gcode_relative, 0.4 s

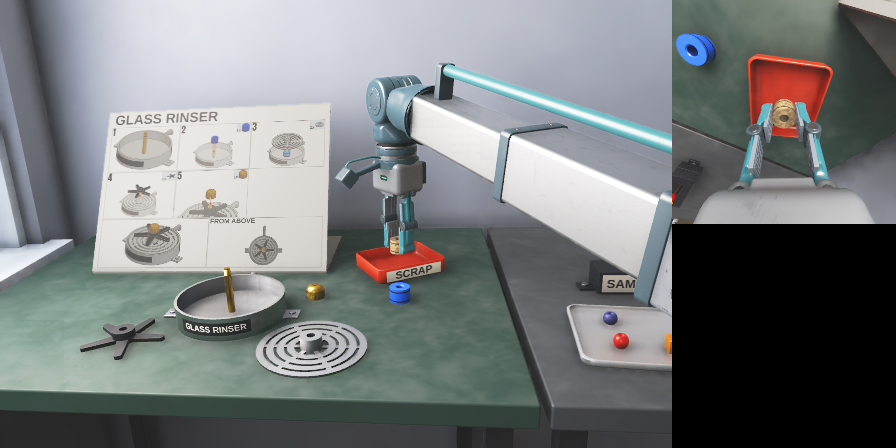R 752 -402 51, 0 0 -100, 93 -37 0, 28. Base. Camera 270 370 362, 59 -75 -29, -79 -61 -6

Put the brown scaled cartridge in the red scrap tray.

G91 G1 X0.0 Y-0.1 Z-25.8 A0.0 B0.0 C0.0 S41.8
